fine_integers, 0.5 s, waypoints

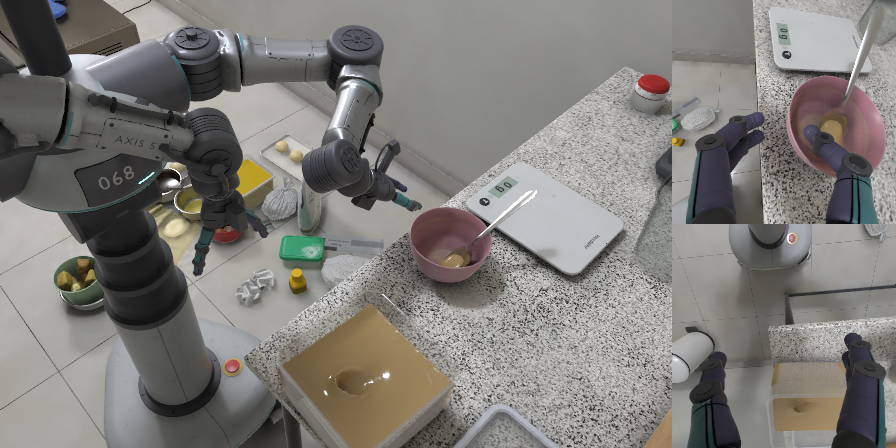R 271 49 928, 0 0 -100, 0 100 0, 83, tips 0 -50 96, 8 49 97, -8 49 97. L 330 332 867, 23 71 -67, 97 -17 15, 29, tips 0 21 96, 8 -20 97, -8 -20 97. Camera 717 -186 1512, -49 46 -74, 68 73 0
27136,4917,92832,-21,31410,-7,8320,0,-4983,9610,760,4898,9687,-760,4898,9687,33019,33181,86702,-18999,-16979,-9773,2890,0,2051,9619,760,-1967,9663,-760,-1970,9663

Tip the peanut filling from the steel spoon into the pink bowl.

27109,4920,92947,-20,31405,2,8320,0,-4982,9610,760,4898,9687,-760,4898,9687,30589,34398,91014,-18983,-16996,-9740,3584,0,2406,9619,760,-2320,9663,-760,-2323,9663
